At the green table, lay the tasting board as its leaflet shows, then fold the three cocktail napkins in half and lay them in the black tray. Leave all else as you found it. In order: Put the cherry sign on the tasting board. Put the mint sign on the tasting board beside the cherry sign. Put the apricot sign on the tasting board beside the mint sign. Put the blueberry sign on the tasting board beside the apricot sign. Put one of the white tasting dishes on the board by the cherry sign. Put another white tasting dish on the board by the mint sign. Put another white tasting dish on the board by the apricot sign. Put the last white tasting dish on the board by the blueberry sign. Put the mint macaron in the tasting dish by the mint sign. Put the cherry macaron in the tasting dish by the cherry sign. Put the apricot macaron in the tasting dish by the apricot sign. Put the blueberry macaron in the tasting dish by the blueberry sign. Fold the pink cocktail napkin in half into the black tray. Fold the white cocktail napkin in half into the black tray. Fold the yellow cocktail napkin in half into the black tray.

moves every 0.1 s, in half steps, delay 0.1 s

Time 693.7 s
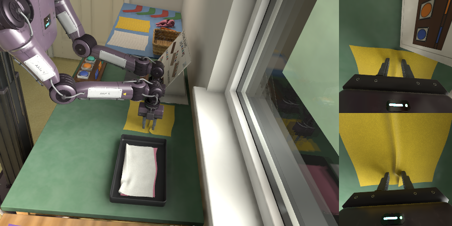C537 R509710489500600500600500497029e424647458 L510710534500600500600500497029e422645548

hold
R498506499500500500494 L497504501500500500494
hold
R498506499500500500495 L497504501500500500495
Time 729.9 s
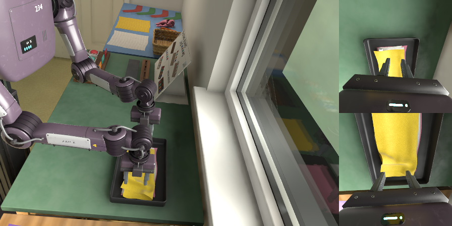C537 R503696400500600500600500504056e412649402 L507686451510599499599490492030e432651504

hold
R498500500 L498500500
R498504502 L498510498500500502500
R498508502500502500500 L496522494500500504500
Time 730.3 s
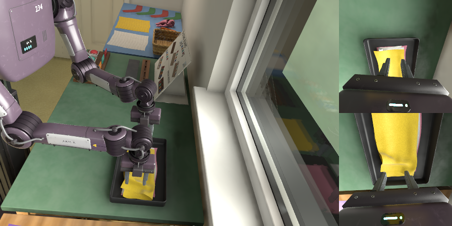C537 R503696400500600500600500504050e412649402 L507686451510599499599490492030e432651504

R496514500500504500500 L496530492500500504500
R496516500500506500500 L496536490500500506500
R496518502500506500500 L498540490500500506500
R498520502500506500500 L498542488500500506500
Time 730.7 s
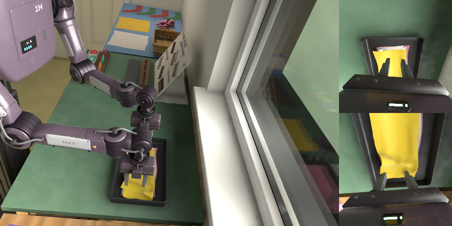C537 R502699400500600500600500502050e412649402 L506693449506600500599494492030e431651501

R498518502500506500500 L496540490500500506500
R496516502 L496536490500500504500
R496512502500504500500 L498528492500500504500
R498510500 L498520494
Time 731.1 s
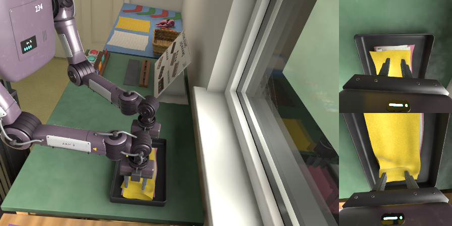C537 R502704400500600500600500498050e411649401 L506702447502600500600498492030e430651496

R498510500 L498516498
R498512500 L498516502500500500500
R498512502 L498512502
R498510502500500498500 L498508500
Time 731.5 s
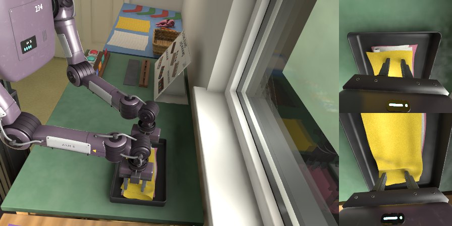C537 R502707400499600500600501496050e411649401 L506707446500600500600500491030e430650495

L498504500
R498502500
R498504498500496500500
R498504496500492500500
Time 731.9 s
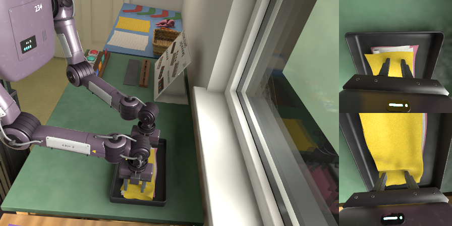C537 R502708400500600500600500496050e411649401 L506708446500600500600500491030e430650494

R500502494500488500500
R500502492500486500500
R498502492500484500500
R498502492500484498500 L498500500
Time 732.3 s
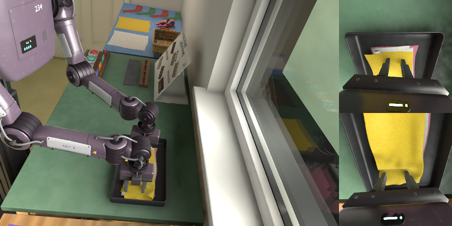C537 R503708399500600500600500506050e412649400 L506708446500600500600500491030e430650494

R498502492500484498500
R500502492500484500500
R500502492500486500500
R498502492500490500500
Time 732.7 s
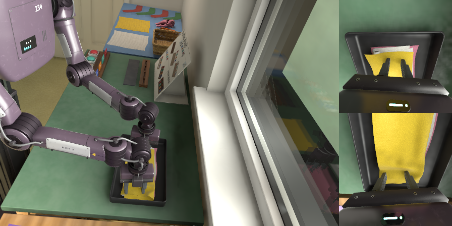C537 R503708398500600500599500517050e413648400 L506708446500600500600500491030e430650494

R498502496
hold
hold
R498492500 L498488502
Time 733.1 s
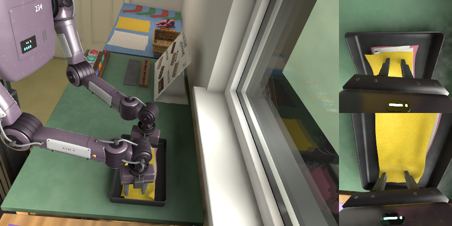C537 R503708397500600500598500521050e413648399 L506708446500600500600500491030e430650494

R498480500 L498476502
R498466500 L500462500
R496454502 L498450502
R492448502 L492444504
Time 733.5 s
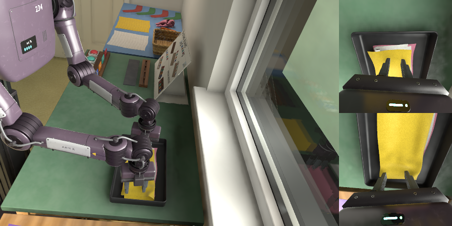C537 R503703397500600500598500521050e413648400 L506702446500600500600500491030e431650495

R488446500500500500503 L484444508500500500507
R478448500500500498500 L474448514500500498500
R470454500500502496508e472512506 L464456518500500494514
R460462499500506492500e460518505 L456464521500500492500
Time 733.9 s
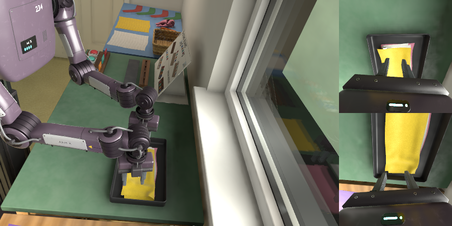C537 R500691396501600500598499521050e411649403 L502690448502600500600498491041e431651500

R454468499500508490512e454518509 L450472523500500490507
R452474499502510490500e452516511 L450478523498500490500
R450478497502508490504 L450480523498500492507e481504552
R450480497500508492500 L450480523500500492500
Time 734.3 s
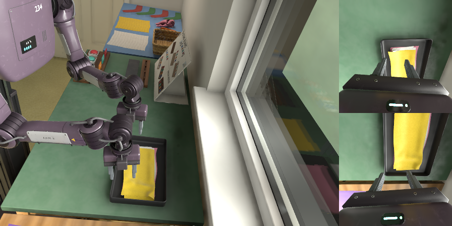C537 R489684396510599501598490514066e397654405 L490684453510599499599490492058e424654514

R450478497500508492505 L450478525500500492507
R450478497500508492500 L450478525500500492500
R450478497500508492504 L448478523500500492507
R450478497502508490500 L448480523500500492500
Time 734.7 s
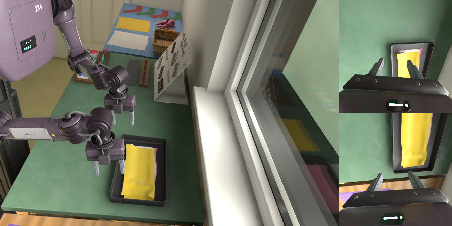C537 R479680395516599500598484509075e388656407 L481680458516599499598483492071e422654524

R450478497502506490503 L450480523500500492506
R454480497500506492500 L454480521498500492500
R460482497500506494500 L460482519498500494500
R470486498500504496500 L470486516500500496500
